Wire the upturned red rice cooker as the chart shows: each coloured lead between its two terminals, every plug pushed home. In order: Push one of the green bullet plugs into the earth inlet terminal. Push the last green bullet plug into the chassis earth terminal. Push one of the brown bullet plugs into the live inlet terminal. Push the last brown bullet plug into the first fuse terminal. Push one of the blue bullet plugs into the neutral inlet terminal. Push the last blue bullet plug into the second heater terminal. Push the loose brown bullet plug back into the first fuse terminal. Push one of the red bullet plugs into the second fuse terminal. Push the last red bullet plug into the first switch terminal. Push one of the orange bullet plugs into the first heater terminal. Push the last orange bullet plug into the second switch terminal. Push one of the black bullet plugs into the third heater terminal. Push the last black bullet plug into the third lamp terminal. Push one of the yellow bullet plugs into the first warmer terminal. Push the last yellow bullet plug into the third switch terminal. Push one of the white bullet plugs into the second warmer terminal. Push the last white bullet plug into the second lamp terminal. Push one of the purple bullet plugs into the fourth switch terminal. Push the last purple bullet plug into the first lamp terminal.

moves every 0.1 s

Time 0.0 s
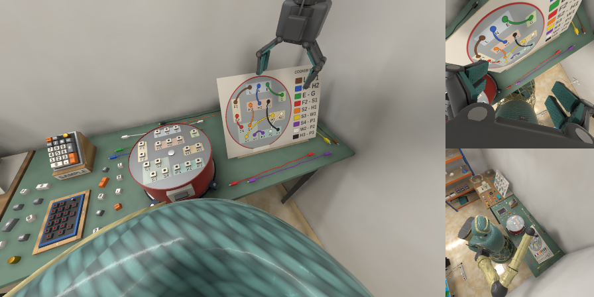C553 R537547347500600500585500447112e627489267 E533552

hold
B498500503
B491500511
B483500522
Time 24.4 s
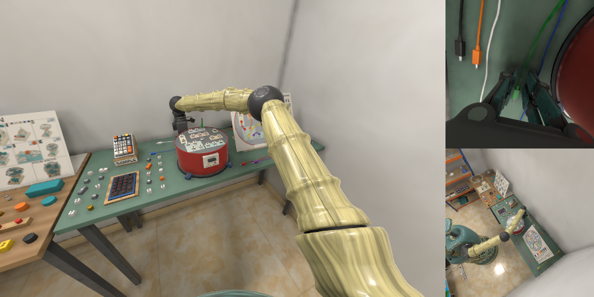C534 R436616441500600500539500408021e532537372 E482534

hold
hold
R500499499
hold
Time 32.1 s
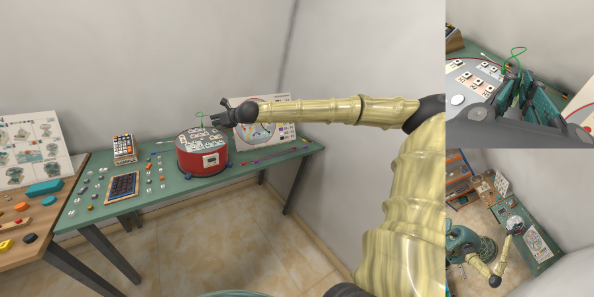C534 R486573425439541568574500567010e632535341 E482534

R497507501
R496507502500500500490
R497508502
R499508501
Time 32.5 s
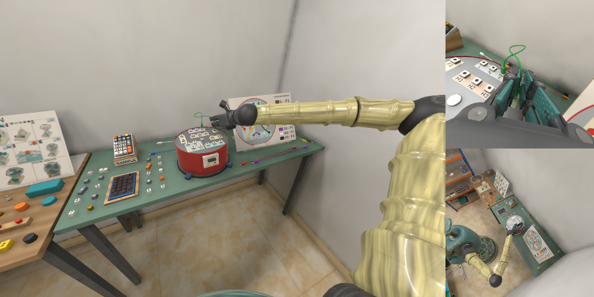C534 R485574426439540568574499567010e632536342 E482534

R499509500
R499511500
R499512500
hold
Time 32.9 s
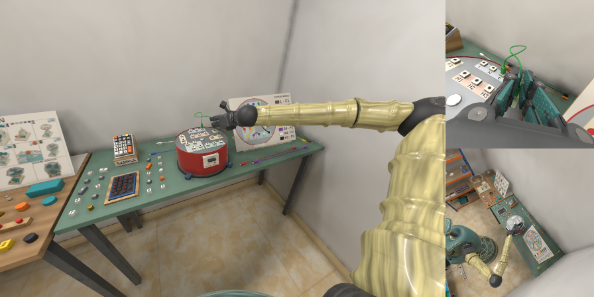C534 R486574426438538569574499567010e632538343 E482534

R499510500
R499508500
R499507500
hold
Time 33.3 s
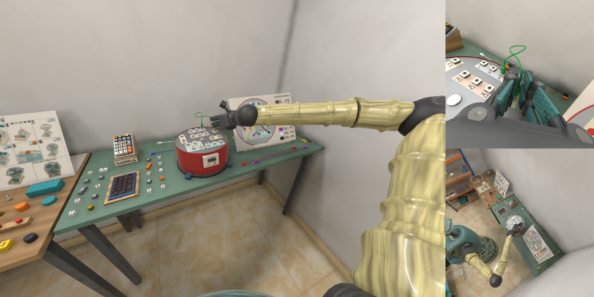C534 R486574426439539569574499567010e632537342 E482534

hold
R499505500
R499503501
hold
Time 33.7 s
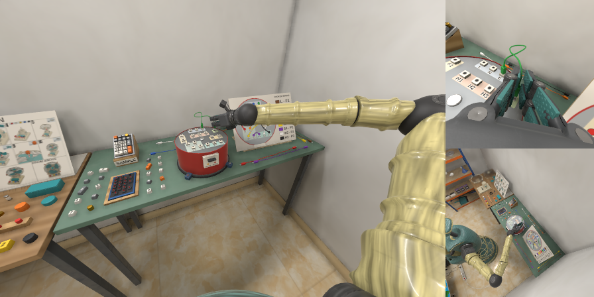C534 R486574426439540568574500567010e632536342 E482534

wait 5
R499503500
R499504501
R500503501
hold
hold
R501504500
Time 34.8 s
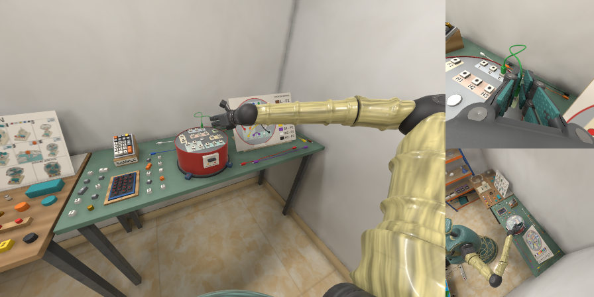C534 R486574426439540568574500567010e631536342 E482534

R500503499
hold
R499503499
R498504499
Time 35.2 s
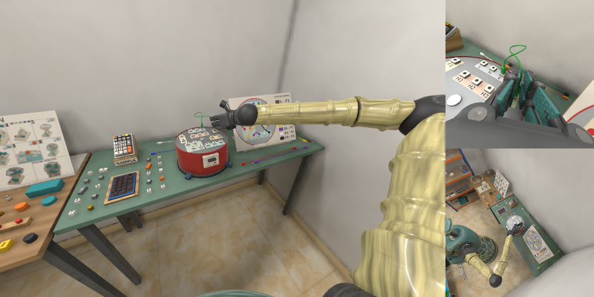C534 R486574426439540568574499567010e632536342 E482534

R498503499
R498503500
R497503500
R497503501
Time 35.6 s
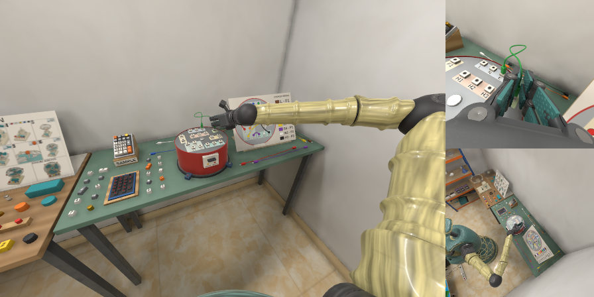C534 R485574426439540568574499567010e631536342 E482534

R498503501
R499503502
R500503503
hold
